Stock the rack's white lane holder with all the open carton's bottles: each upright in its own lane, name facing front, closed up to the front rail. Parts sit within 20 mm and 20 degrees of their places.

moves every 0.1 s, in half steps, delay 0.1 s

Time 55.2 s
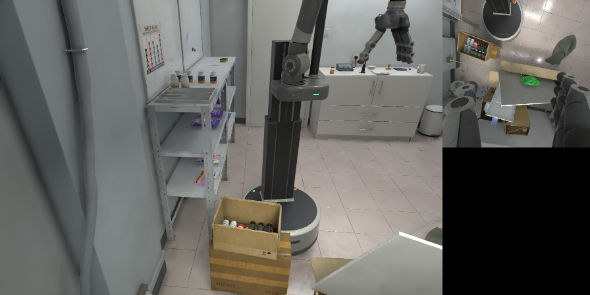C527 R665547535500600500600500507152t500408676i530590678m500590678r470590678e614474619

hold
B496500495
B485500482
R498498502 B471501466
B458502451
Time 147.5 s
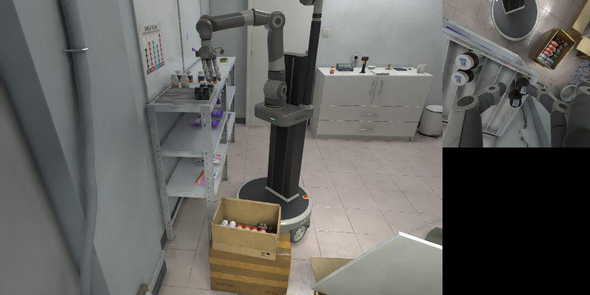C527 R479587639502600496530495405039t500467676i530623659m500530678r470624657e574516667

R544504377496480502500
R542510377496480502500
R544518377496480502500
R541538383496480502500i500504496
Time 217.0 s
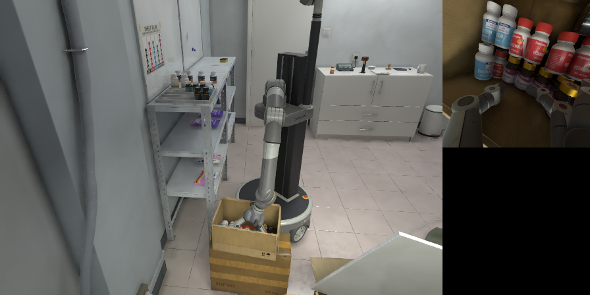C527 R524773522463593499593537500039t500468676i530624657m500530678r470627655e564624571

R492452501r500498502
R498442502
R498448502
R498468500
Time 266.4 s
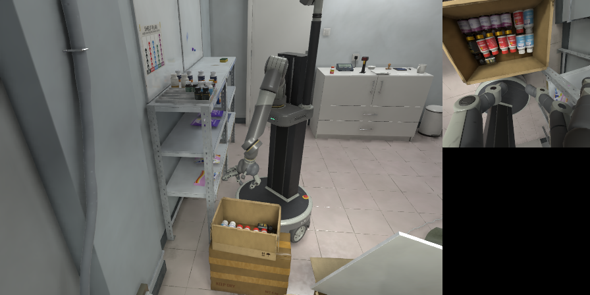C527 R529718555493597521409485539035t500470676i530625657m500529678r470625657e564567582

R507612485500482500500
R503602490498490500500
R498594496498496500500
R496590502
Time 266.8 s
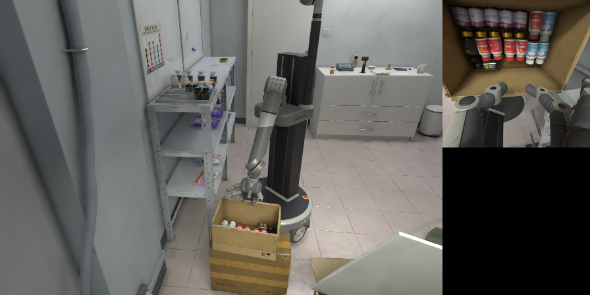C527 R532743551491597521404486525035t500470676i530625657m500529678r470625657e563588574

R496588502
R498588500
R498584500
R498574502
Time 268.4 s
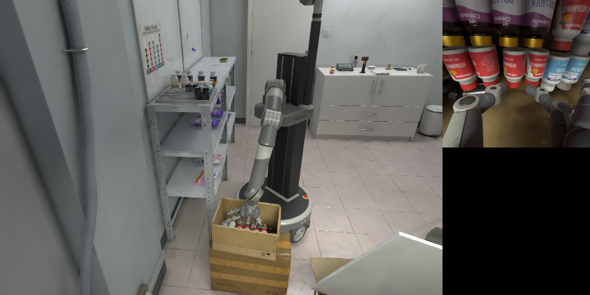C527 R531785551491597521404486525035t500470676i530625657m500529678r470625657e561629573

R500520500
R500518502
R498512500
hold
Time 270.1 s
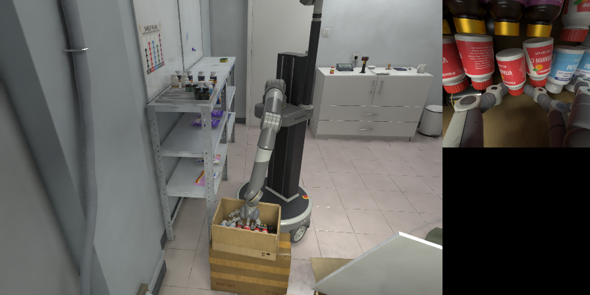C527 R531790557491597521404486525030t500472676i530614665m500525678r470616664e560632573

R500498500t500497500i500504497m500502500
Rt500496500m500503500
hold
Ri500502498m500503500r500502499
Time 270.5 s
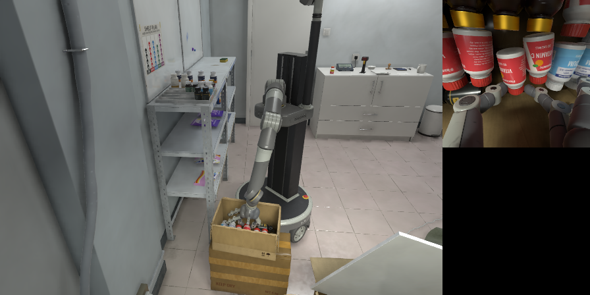C527 R531790557491597521404486525034t500470676i530619662m500527678r470620661e560632573

Ri500504497r500503498
R500498500i500504496r500503498e492496501
R500480500i500503497m500501500r500502498
R500460500i500501499
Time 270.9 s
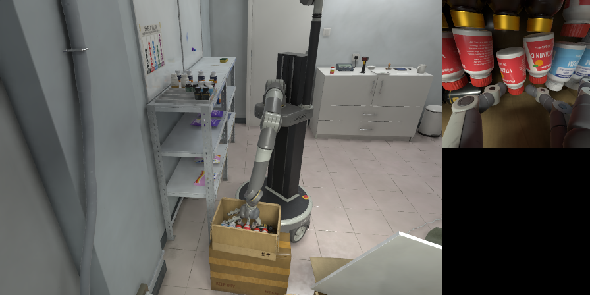C527 R531790557491597521404486525039t500468676i530623658m500530678r470623658e560631573

R500454500i500505496
R500460500i500505496
R500476500
Ri500501499
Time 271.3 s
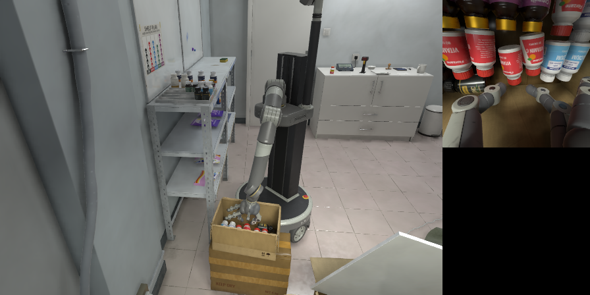C527 R531781557491597521404486525039t500468676i530624658m500530678r470624657e560622572

hold
hold
R498490498498498500500
R496482496498494500500i500502498
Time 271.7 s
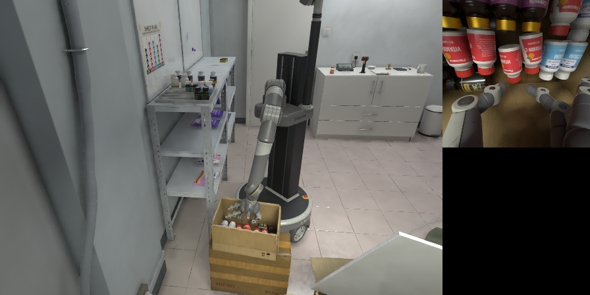C527 R531780557491597521404486525039t500468676i530623658m500530678r470624657e560621572

R496486498
hold
R500500500
hold
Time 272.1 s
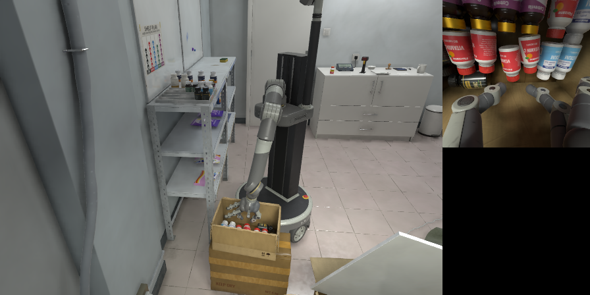C527 R531778557490597520404486522039t500468676i530623659m500530678r470624657e559618572

R500502500
R500520500
R498540500
R498546502
R500542500
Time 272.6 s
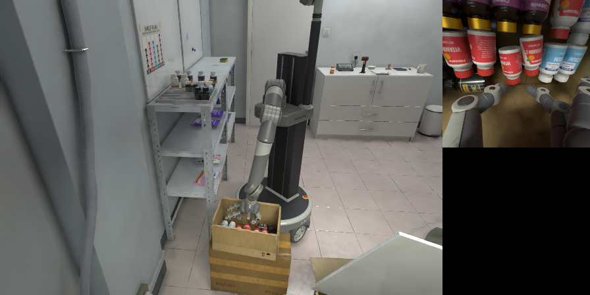C527 R531782557490597521404486522039t500468676i530623659m500530678r470624657e559623572

R500534500
R500524500
R500518500
R500518500
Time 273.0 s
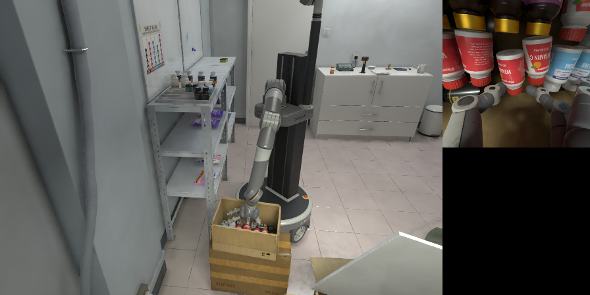C527 R531790557490597521404486522039t500468676i530623659m500530678r470624657e559631573

hold
R500504502i500502498
Ri500502498
hold
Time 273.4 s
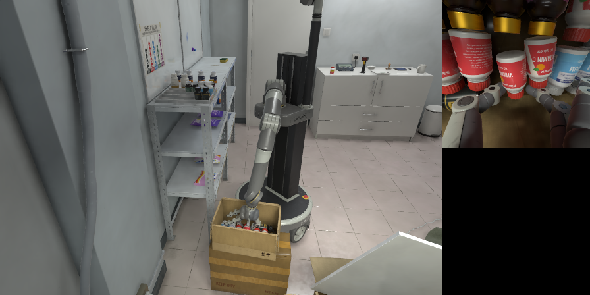C527 R531792557490597520404485522039t500468676i530623659m500530678r470624657e560634574

Ri500503497
R500500500t500504500i500502498m500496500
Rt500505500m500495500
Rt500505500m500495500
Rt500505500m500495500
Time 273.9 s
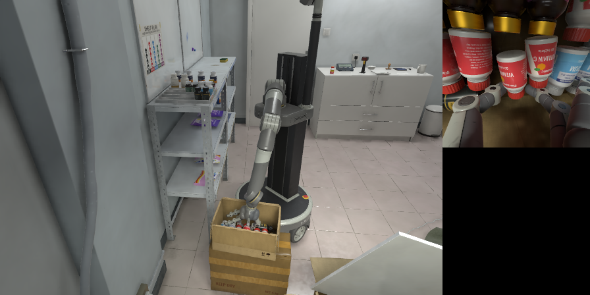C527 R531792557490597520404485522034t500470676i530623659m500528678r470624657e560634574

Rt500502499i500501499m500497499
Rt500502499i500499501m500495498r500495504
R500496500500502498500t500502499i500497503r500493506
R500476498500502496500t500504499i500496504m500494499r500492506
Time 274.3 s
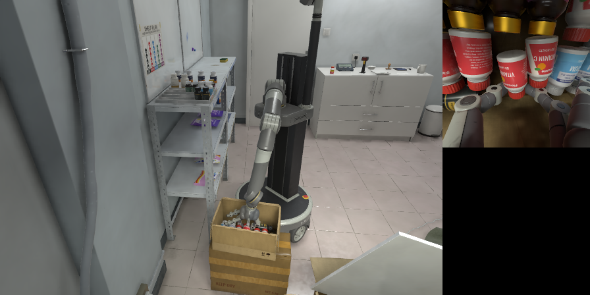C527 R531792557490597520404485522032t500471676i530623659m500526678r470623658e560634574

R498454494500500494500i500495504m500495499r500493506
R496432480503500490500r500493505
R494418469505502486500
R495412467505502486500
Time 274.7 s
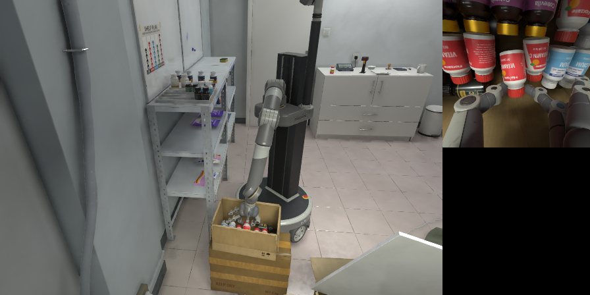C527 R530783555494598521403489523031t500471676i530615665m500526678r470615665e556625573

R496410474505502490500
R498406480498500494500
R499402488492500497500
R500398498486500499500
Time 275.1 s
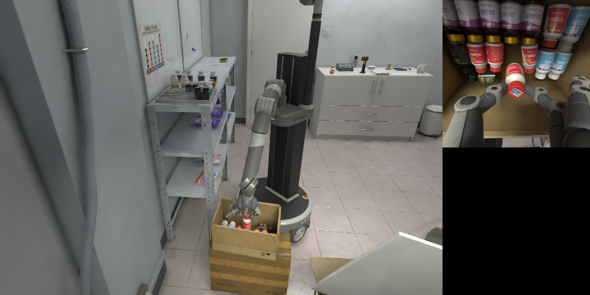C527 R530763549501598522403496523031t500472676i530614666m500526678r470611667e552608574

R500398502482500501500
R500400502482502501500
R500404502482502501500
R500422502486500501500
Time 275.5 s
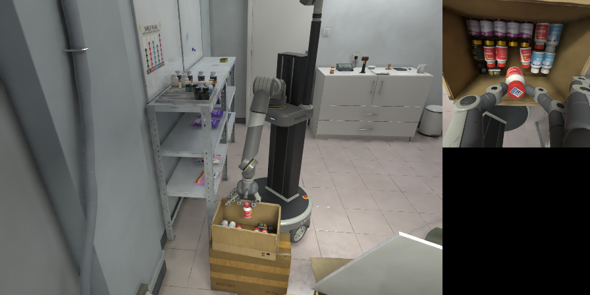C527 R530741548500600509403498524031t500472676i530614666m500526678r470611667e550583579

R500442502490500501500
R500470500
hold
R500500500
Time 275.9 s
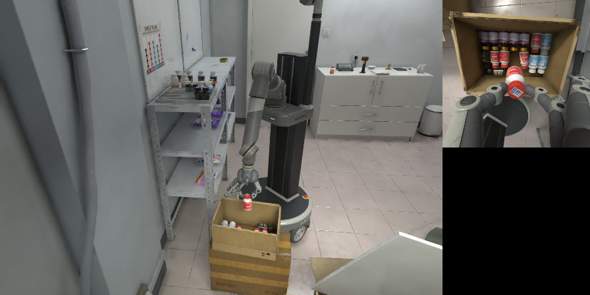C527 R530728549499600500403499524031t500472676i530614666m500526678r470611667e549569585

hold
hold
hold
hold
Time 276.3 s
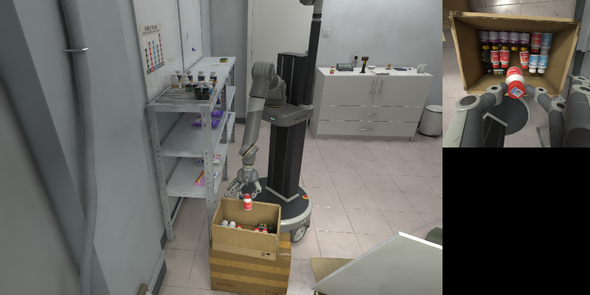C527 R530728549500600501403499524031t500472676i530614666m500526678r470611667e549569585

hold
hold
R495472508500496500500t500505499m500493498r500499501e491476517
R491442515500492500500t500508498i500501499m500489497r500495503
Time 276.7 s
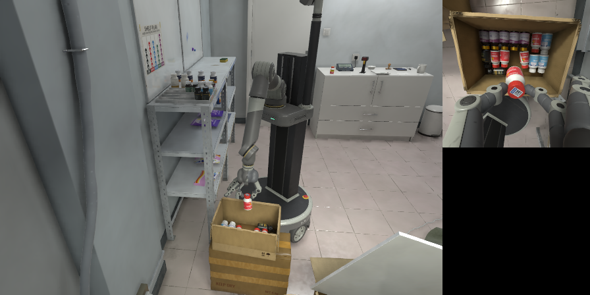C527 R530728549500600501403500524031t500472676i530614666m500526678r470611667e549569585

R484412525502488500500i500498501m500487496r500492505
R482392531504484500500t500508498i500497502r500492505
R479380532504482502500i500498501r500492505
R477376534504482502500r500493504
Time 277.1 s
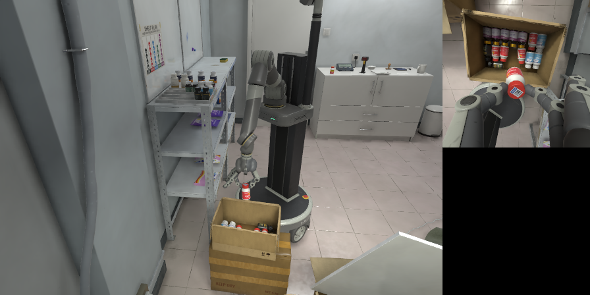C527 R527710553499600501401499515029t500473676i530608670m500525678r470605671e549555595

R477374534504482500500i500502499
R477374534504480500500
R479374536506480500500
R479374534506482500500
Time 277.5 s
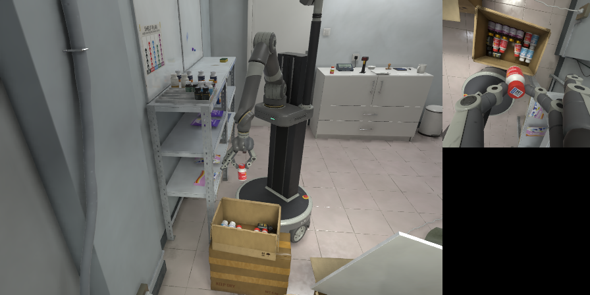C527 R522683561497600502400497501029t500473676i530605672m500525678r470598675e554536613

R479374534506482500500i500501499r500498500
R479374534506482500500
R479374534506482500500r500498501
R477374534506482500500
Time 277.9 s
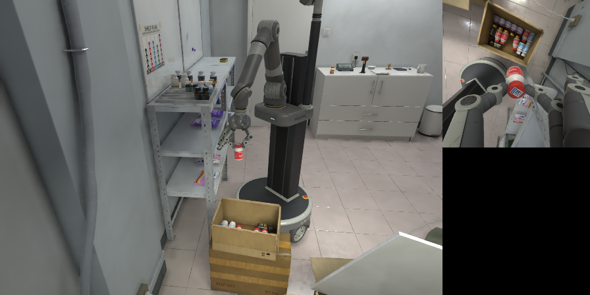C527 R518655569495600504401496487029t500473676i530605672m500525678r470596676e561524631

R479374534506482500500
R479374534506482500500
R477374538506482498500
R475376542506480498500
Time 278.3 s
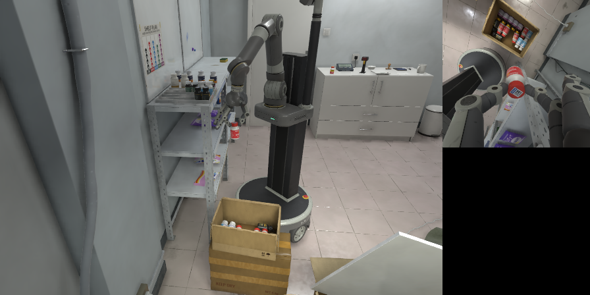C527 R513628576493600506404495473029t500473676i530603674m500525678r470595676e568518647

R468384552508480501500
R461392561508482501500
R454400571506482498500
R447406580506482498500
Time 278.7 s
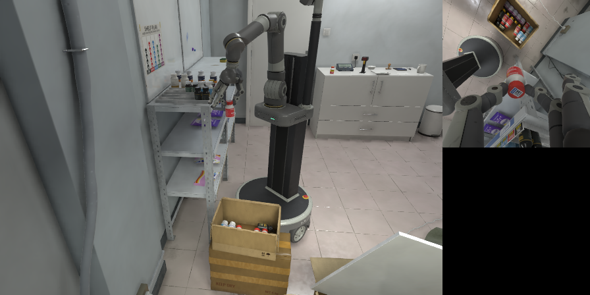C527 R506602588492599508409496459029t500473676i530603674m500525678r470595676e574516657

R447410584506482500500
R447414586506482500500
R447420590506482498500
R444426594506482498500
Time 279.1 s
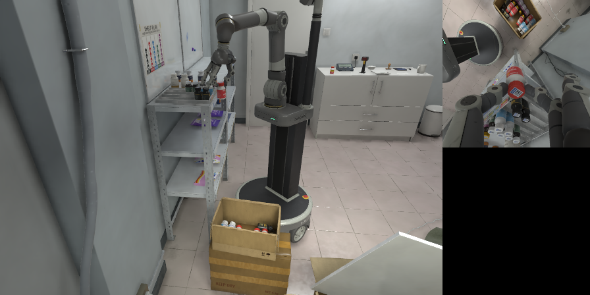C527 R495583606490599510416497447029t500473676i530603674m500525678r470595676e577516663

R444440602506482500500
R445456608508482501500
R447478610506484500500
R452498602504488500500
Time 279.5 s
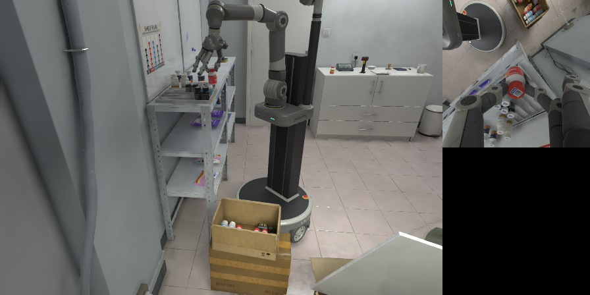C527 R485570625489599511423499436029t500473676i530603674m500525678r470595676e577516666

R464516579504492500500
R478524550504496500500
R488518523
hold
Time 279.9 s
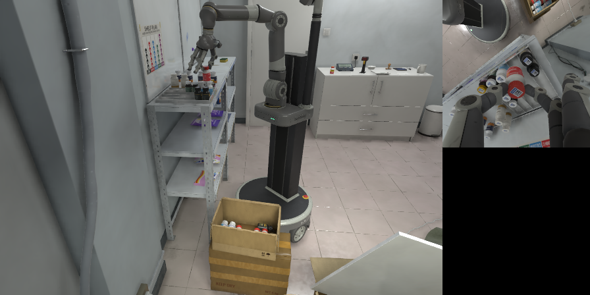C527 R476571645489599513428501430029t500473676i530603674m500525678r470595676e576516667

hold
hold
hold
hold
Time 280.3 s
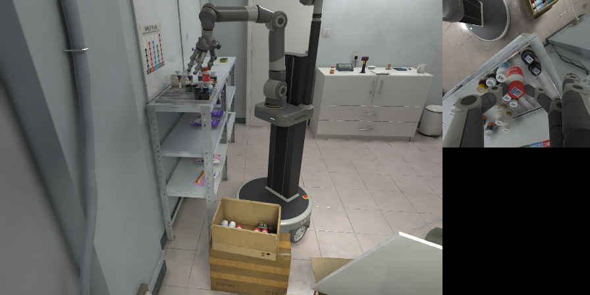C527 R475573646488598514429501430029t500473676i530603674m500525678r470595676e576516667

hold
R502524498504498502500
R504550498506498504500
R504562498504498504500
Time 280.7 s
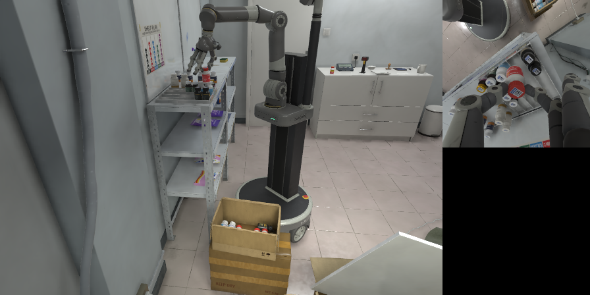C527 R475575646488598515429502430029t500473676i530603674m500525678r470595676e577516667

R504562500502498502500
R502558500
R500552500
R500536500
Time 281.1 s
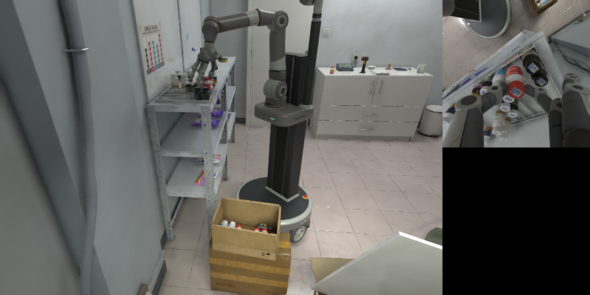C527 R475588646486598517430502429029t500473676i530603674m500525678r470595676e578515668

R500522500
R500512496
R499510490
R500512494496500500500
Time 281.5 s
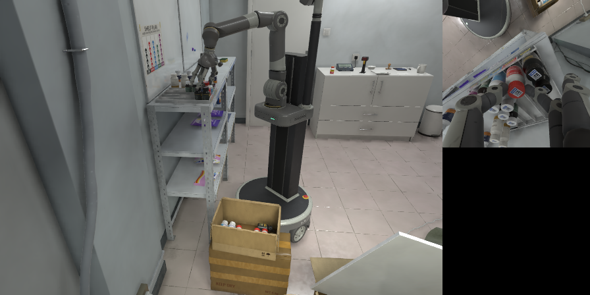C527 R475594646486598517430502429029t500473676i530603674m500525678r470595676e577516667

R504516504492500501500
R505516514486500503500
R507514519484500503500
R505510514488500503500
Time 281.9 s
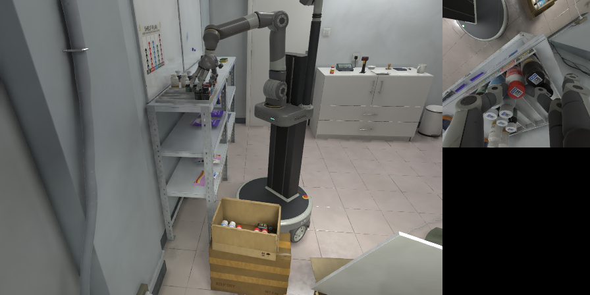C527 R475597646485598513430499429029t500473676i530603674m500525678r470595676e579515669

R501506508494500502500
R500502502
hold
hold
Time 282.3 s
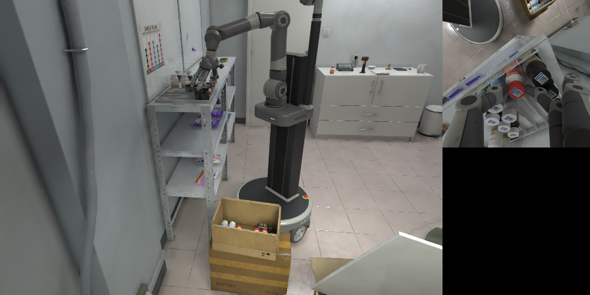C527 R476599648484599505430492429029t500473676i530603674m500525678r470595676e581516671

Rt500506498i500504498m500491497r500499500
Rt500502499i500501499m500497499r500499500
Rt500499500i500499500m500501500r500501500
Rt500498500i500499501m500502500r500501500
Rt500497500m500503500
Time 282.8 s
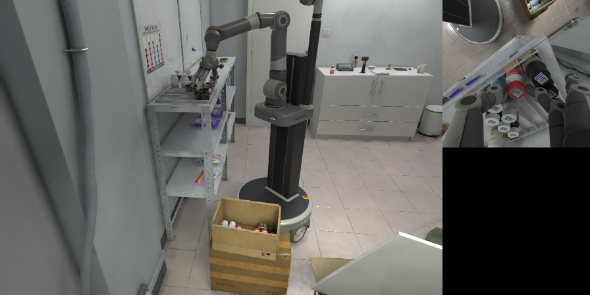C527 R476599648484599505430492429030t500472676i530604673m500526678r470594677e581516671

Rt500496500m500503500
Ri500502499m500503500r500503498
Ri500511493r500515491
R500496500i500510493r500517490
R500472500i500514489r500519488
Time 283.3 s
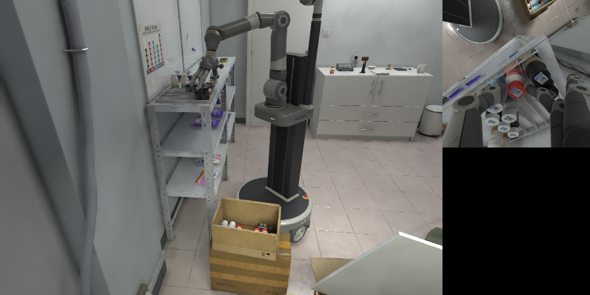C527 R476599648484599505430492429039t500468676i530609670m500530678r470603672e581516671

R502448496t500501500i500510492m500499500r500514490
R510440477498504500500r500512491
R518446449498508498500i500511491r500508493
R531468416498514498500t500504499i500509493m500495499r500503498
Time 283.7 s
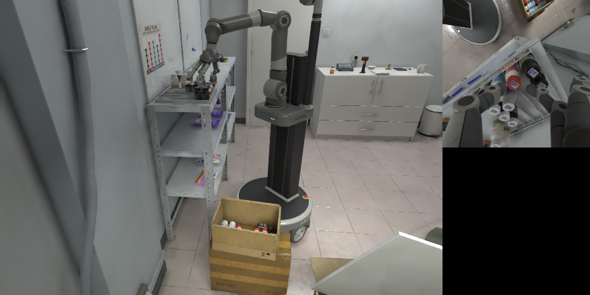C527 R478588645484599505428491431038t500468676i530615665m500530678r470622659e582516672

R541492389496518498500t500503500i500508493m500497500r500501499
R550504380496518498500t500503499i500503497m500496499r500502498
R556508380496518496500t500503500i500502498m500498500
R561516387496518498500t500502500i500500499m500497500
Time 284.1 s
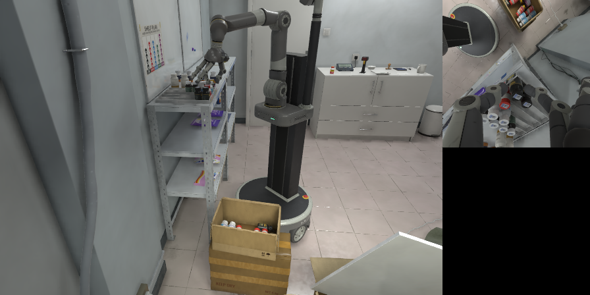C527 R487586621486599505420491441032t500471675i530624658m500526678r470624658e582515670

R565526393496518498500t500504499i500495504m500493498r500495504
R568546403496518498500t500499500i500501499m500500501r500501500
R565564413494518498500t500503499i500500501m500497499r500499501
R562580423494520496500t500502501i500503498m500500501r500503497
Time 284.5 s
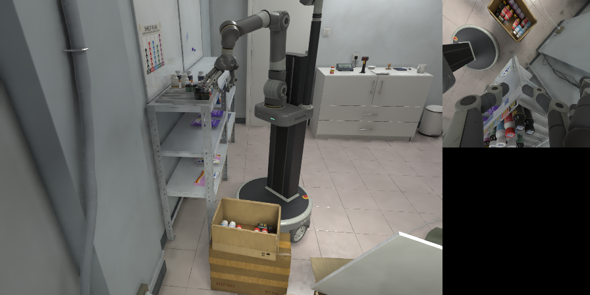C527 R502594598488599505412492453026t500473675i530623658m500523677r470622659e579515665

R558592430496520498500t500501500i500501500m500498499r500501499
R547604436496518498500t500503500i500497502m500494499r500497503
R539610443494518498500t500501500i500500499m500501500r500501499
R532616452494518498500t500502500i500499500m500498500r500499501
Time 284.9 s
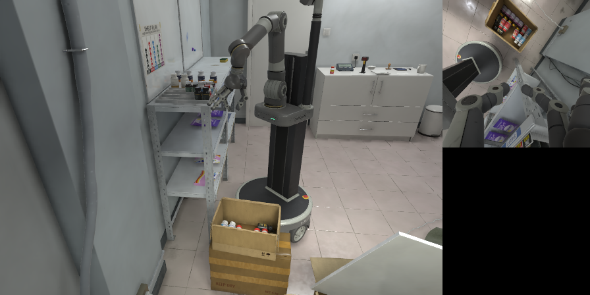C527 R513615583491599505406493467021t500475675i530622659m500519677r470623658e575516658

R528618456494518498500i500503498m500500501r500501499
R526620456494518498500t500499500m500501500
R526620456494518498500t500503499i500498502m500496499r500502498
R525620458494518498500t500499500i500499500m500501500r500503497
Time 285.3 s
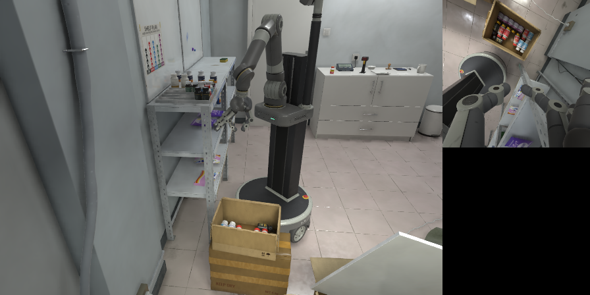C527 R519638574493600504402494479020t500476675i530625656m500520677r470622660e567519645

R525622458496518500500t500502500i500499501m500496500r500502498e470534417
R525620458496518500500t500504499i500494505m500493498r500499500
R525620458496518500500t500506498m500490497r500495504
R525620458494518498500t500501501i500502498m500502501r500505495
